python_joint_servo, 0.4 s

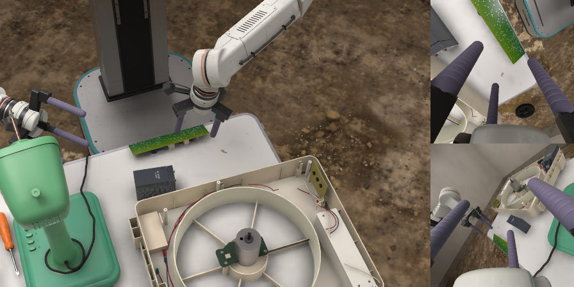R joints 130 89 28 113 36 -30 56, 620 -313 236, 70 71 -7, 72 -70 1, 116. L joints 90 23 83 88 71 99 -78, 576 -6 114, -18 -9 -98, -92 37 13, 91. Torso joints 647. Camera 1512 -352 1353, -55 24 -80, 36 93 3
right.servo_j([2.269, 1.556, 0.488, 1.975, 0.628, -0.522, 0.969])
right.gripper.move(0.116)
left.servo_j([1.571, 0.402, 1.453, 1.537, 1.245, 1.736, -1.367])
left.gripper.move(0.091)
torso.move(0.647)

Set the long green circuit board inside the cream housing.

left.servo_j([1.603, 0.279, 1.385, 1.586, 1.232, 1.704, -1.701])
